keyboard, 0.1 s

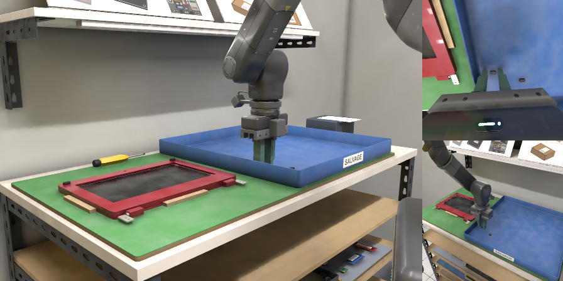R 118 239 882, 0 100 0, 71 0 70, 23. Base. Camera 1064, 0 20 98, 100 0 0

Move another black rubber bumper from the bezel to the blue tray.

> r4 w1
